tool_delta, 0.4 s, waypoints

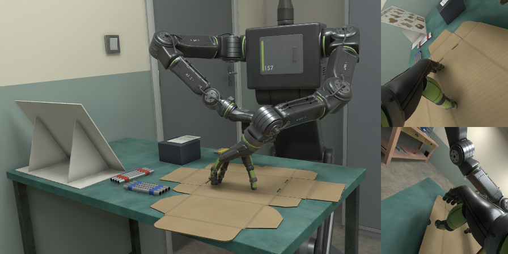R 219 306 1240, 31 93 -20, 82 -37 -44, 60, tips 15 9 124, 21 84 125, 4 84 125, -12 85 122, -28 87 109. L 108 384 1069, -4 100 -2, 82 2 -57, 96, tips 16 11 122, 21 -106 124, 4 -106 125, -13 -107 121, -28 -104 102. Base. Camera 399, -1 19 98, 100 6 0

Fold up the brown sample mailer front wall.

R522484539500501500501t500500500i500500500m500500500r500500500l500500500 L508503521493504500492t502496501i500501500m501503503r500500500l501500500 B500500500
